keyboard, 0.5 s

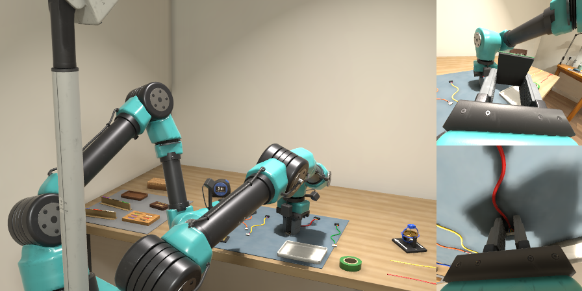R 250 726 1731, -1 100 0, 75 1 -66, 19. L 94 585 1569, 90 -22 38, 39 1 -92, 44. Camera 739, 0 25 97, 100 -1 0

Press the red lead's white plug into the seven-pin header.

R> a9 r92 s18 i2 e3 l2 x19 L> x10
